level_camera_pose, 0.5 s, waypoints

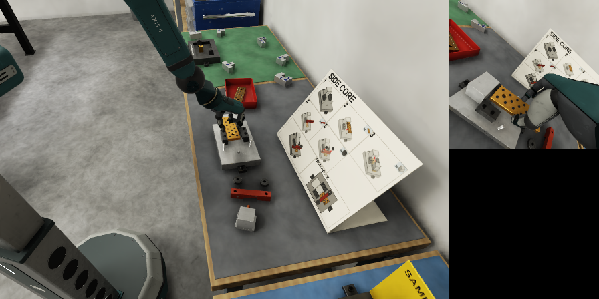R 19 578 662, 0 100 6, 98 -1 17, 21, tips 15 23 125, 14 72 125, 6 45 63. Base. Camera 710, 0 72 69, 100 0 0
R505645415500600506598499517021t500500500i500500500m500500500 B500500500

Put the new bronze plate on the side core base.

R511654417501600506599498517006t501518496i503482495
